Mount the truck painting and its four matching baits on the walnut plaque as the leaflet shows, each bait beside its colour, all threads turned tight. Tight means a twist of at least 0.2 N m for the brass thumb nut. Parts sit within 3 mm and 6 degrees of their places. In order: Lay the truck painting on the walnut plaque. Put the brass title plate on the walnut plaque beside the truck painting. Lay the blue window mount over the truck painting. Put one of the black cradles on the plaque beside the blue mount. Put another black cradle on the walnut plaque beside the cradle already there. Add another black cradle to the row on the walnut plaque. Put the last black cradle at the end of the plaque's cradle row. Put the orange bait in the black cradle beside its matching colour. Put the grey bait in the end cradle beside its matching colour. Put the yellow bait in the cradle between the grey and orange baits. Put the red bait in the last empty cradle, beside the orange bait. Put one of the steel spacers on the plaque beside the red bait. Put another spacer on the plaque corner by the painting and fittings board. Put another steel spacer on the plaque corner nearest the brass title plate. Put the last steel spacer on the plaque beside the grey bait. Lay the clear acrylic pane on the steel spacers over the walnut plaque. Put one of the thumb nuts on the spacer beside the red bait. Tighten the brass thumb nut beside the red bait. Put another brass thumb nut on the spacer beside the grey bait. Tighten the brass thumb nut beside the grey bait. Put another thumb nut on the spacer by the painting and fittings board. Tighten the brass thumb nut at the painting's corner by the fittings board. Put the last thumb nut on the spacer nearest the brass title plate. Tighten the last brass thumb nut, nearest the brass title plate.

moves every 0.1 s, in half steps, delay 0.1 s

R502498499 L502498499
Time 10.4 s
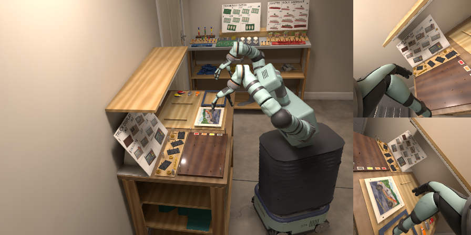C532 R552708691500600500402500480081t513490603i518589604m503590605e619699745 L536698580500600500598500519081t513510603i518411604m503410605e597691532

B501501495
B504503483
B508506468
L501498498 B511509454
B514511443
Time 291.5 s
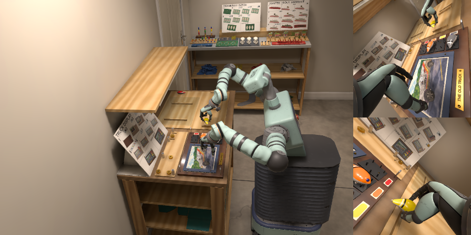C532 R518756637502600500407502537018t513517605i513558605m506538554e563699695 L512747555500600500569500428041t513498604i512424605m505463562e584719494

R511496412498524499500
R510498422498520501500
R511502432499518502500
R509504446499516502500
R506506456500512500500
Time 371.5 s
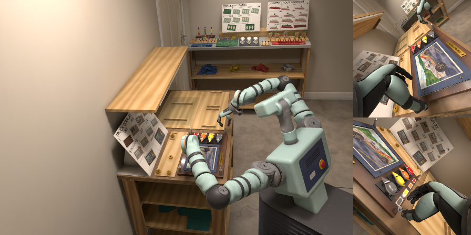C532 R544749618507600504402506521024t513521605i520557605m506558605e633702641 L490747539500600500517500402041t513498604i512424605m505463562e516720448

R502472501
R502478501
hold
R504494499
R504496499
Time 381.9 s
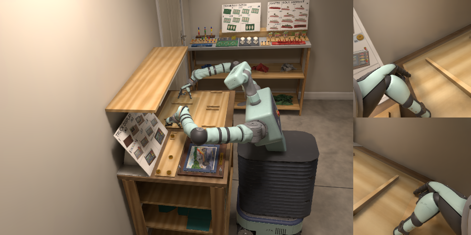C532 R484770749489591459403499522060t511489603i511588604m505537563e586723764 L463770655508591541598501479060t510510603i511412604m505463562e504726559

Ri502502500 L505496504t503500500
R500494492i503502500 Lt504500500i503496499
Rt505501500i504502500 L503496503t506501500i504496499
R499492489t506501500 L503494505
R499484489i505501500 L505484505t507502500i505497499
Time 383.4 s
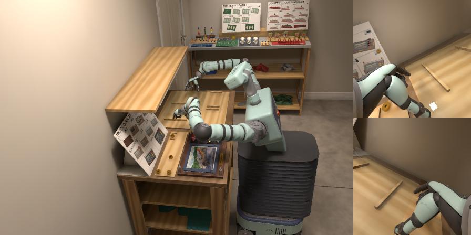C532 R503754744489591460403498523057t511493602i512589603m505537563e605720765 L482754651507591542598502479062t512511602i512410603m505463562e510716553

R552494477t512500500 L560498494t510501499
R548494478i506498501 L554498494t506501499
R541496480t511500500i506497501 L547496495i506501501
R535496481i506496501 L538496496t503500500
R525496484i505494502 L529496500t504500499i506502501
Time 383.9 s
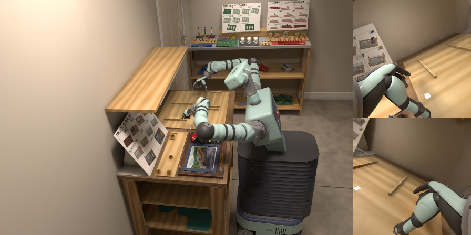C532 R515754742489591459403498523057t513493602i514588603m505537563e617720763 L494754648507591542598502479061t511510602i512410603m505463562e512713550

R512496487i504493502 L518496503t501500499
Rt509501500i504492503 Lt506501499i507502501
Rt508501500i504491503 Lt505501500
Ri504491503 Lt506500500
Ri504490502 Lt504499500i507502501
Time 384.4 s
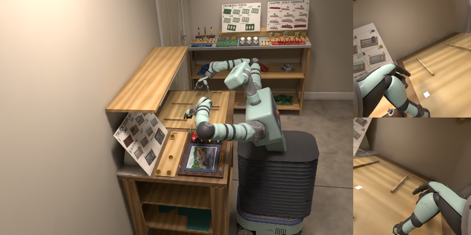C532 R517754742489591459403499523056t514492602i514583605m505537563e618720763 L496754648507591542598502480060t510509602i512411603m505463562e512713550

Rt507501500i504491502 Lt506499500
Lt505498501 B500502500
Lt507497501i508502501 B499504500
Rt506502500 Lt506498501i507504501 B499505500
Rt505502500i503494501 Li508505502 B498506500
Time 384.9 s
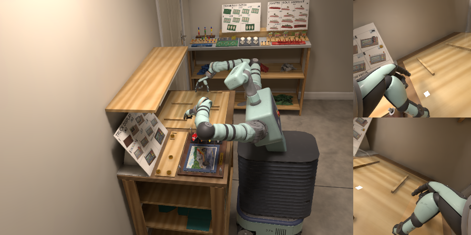C532 R517754740489591459403499523054t514491602i514580606m505537563e618720761 L496754646507591542598502480058t510507602i513411603m505463562e512713548

Lt505499501i507507503 B498507500
Ri503495501 Lt507499501i507508503 B498508500
Rt505502500 Lt505498500i506509503 B498509500
Rt504502500i504496501 Li507510503 B498509501
Lt506497501i506509503 B498510501
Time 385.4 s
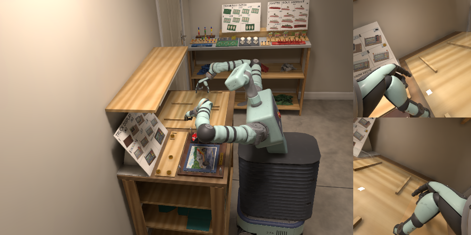C532 R517754735489591459403499523053t513492602i513579606m505537563e618720757 L496754642507591542598502480057t511509602i513415605m505463562e512713543

Li506509502 B497510500
Lt503498501 B497509500
Lt504497501i506508502 B498509500
Ri505497501 Lt504497500 B498508500
Lt501498500 B498507500
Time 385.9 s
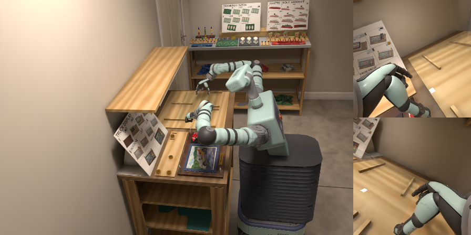C532 R517754730489591459403499523053t512493602i513579606m505537563e618720752 L496754636507591542598502480054t512508603i513419606m505463562e513712538

Lt505499500 B499506500
Lt503499500 B499505500
Li506505501 B499504500
Lt501499500
Ri505497501 Lt505499501i506504501
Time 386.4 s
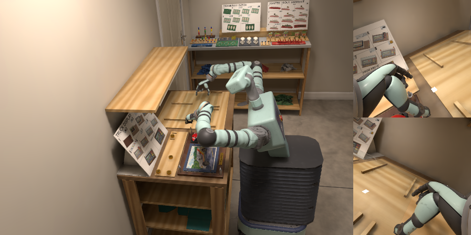C532 R517754727489591459403499523053t512493602i513579606m505537563e618720749 L496754633507591542598502480053t512507602i513420606m505463562e513712536

Lt504499500 B499501500
B499502500
Ri506497501 Lt503499500i506504501 B499503500
Lt504499501 B499505501
R499494487i506498501 B499506501
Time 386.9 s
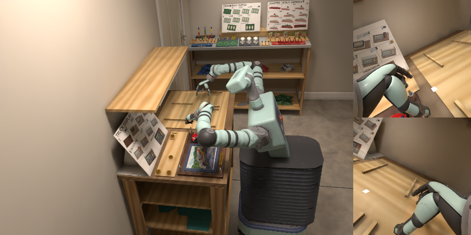C532 R517754726489591459403499523053t512493602i513580606m505537563e618720747 L496754632507591542598502480053t512507602i513419606m505463562e513712534

Lt504499500 B499506500
B498507500
L507496506t503499500 B498509500
B498509500
Rt505501501 B497509500
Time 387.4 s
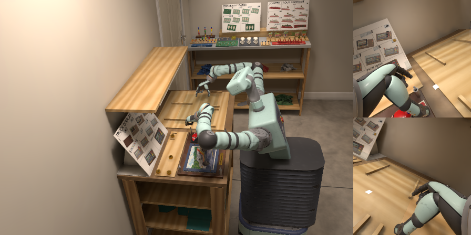C532 R517754721489591459403499523053t512493602i513581606m505537563e618720743 L496754628507591542598502480052t512506603i513419606m505463562e513712529

Lt505499500 B497510500
Lt506500500 B498510500
Ri505497501 B498510500
B497510501
B497509501
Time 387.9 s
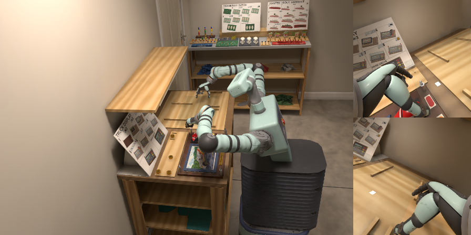C532 R517754716490591459403499523053t512493602i513581606m505537563e618720737 L496754622507591542598502480052t512506603i513419606m505463562e513713524

Ri505498501 B498509500
Li505505501 B498509500
B498508500
B499507500
B499506500
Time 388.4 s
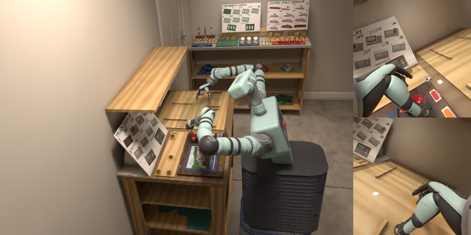C532 R517754711489591459403499523054t512493602i513582606m505537563e618720733 L496754617507591542598502480052t512506603i513420606m505463562e513713519

B498504500
Ri505498501 B499503500
B500503500
Ri505498500 Li505505501
hold
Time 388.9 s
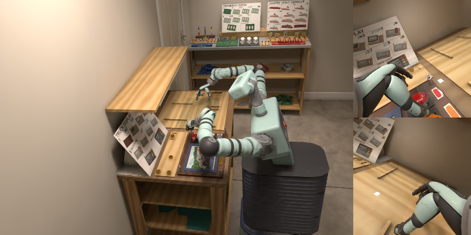C532 R517754709489591459403499523054t512493602i513582606m505537563e618720731 L496754615507591542598502480052t513506603i513421606m505463562e513713517

B499501500
B499502500
Ri505498501 B499504500
Ri505497501 B499505500
Ri505496502 B499506500
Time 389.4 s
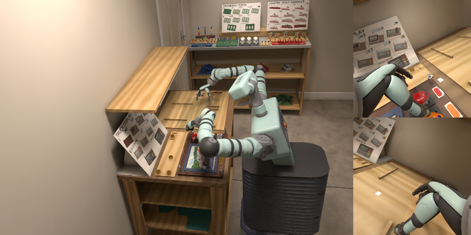C532 R517754707490591459403499523053t511493602i513582605m505537563e618720729 L496754613507591542598502480052t513506603i513421606m505463562e514713515

Li505505502 B498507501
Ri505495502 B498507501
Ri505495501 B498508500
Li505505501 B498509500
Li505504501 B498510500
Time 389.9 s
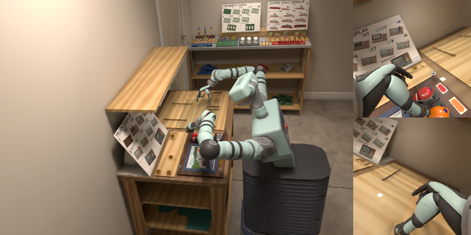C532 R517754703490591459403499523053t512493602i513580606m505537563e618720725 L497754609507591542598502480052t513507603i513421606m505463562e514713511

Ri505497501 Li505503501 B497510500
B497510500
Li505502500 B498510500
Ri505496501 B498509500
Li505502500 B497509500
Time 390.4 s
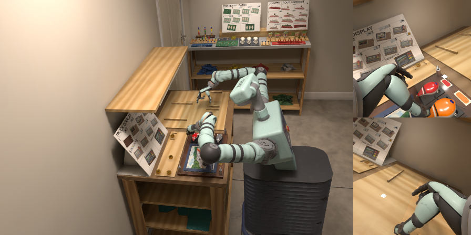C532 R517754697490591459403499523053t512493602i513581606m505537563e618720719 L497754603507591542598502480052t513506603i513420606m505463562e514713505

B498509501
Li505502501 B498509501
Ri505496501 B498508500
Li505503501 B498507500
Li505504501 B499505500
